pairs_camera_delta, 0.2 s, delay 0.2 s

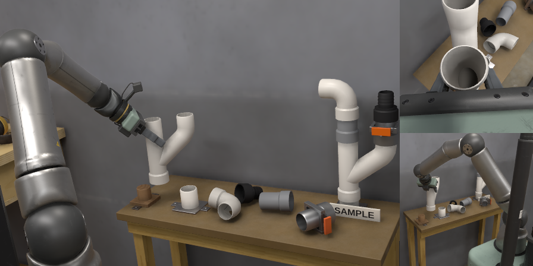R -118 19 1527, 75 57 34, 22 27 -94, 50. Base. Camera 1431, -11 -95 -30

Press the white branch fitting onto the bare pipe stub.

position x=+49 y=+4 z=-29 rotation rx=+2.9 ry=+26.4 rz=+7.7 grip=-10 | base forward=+0 left=+0 turn_left=+0.0
